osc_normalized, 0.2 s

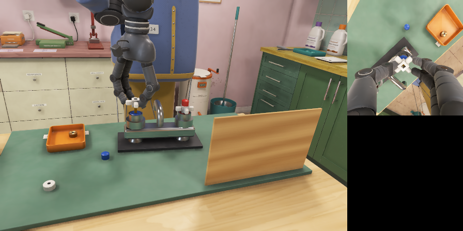R 697 -193 156, -3 -2 -100, -75 -66 4, 32, tips 0 -28 176, 15 27 178, -15 27 178. Base. Camera 1365 -271 410, -88 26 -41, 25 97 6

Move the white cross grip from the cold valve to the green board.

[0.022, 0.002, 0.173, 0.000, 0.000, 0.000, 0.77, 0.000, 0.000, 0.000, 0.000, 0.000, 0.000, 0.000, 0.000, 0.000, 0.000, 0.000, 0.000]
